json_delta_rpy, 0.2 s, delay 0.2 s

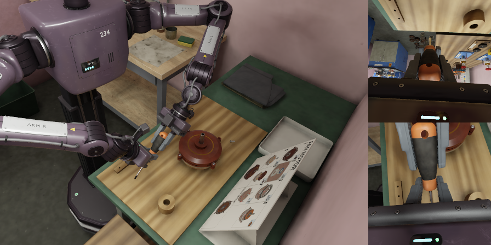R 420 -8 159, 0 67 -74, 100 0 -1, 26. L 420 24 190, 0 -72 -70, 100 0 0, 32. Base. Camera 865 -371 924, -45 53 -72, 70 71 8

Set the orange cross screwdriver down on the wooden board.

{"right": {"grip": 0.00}, "left": {"grip": 0.50}}
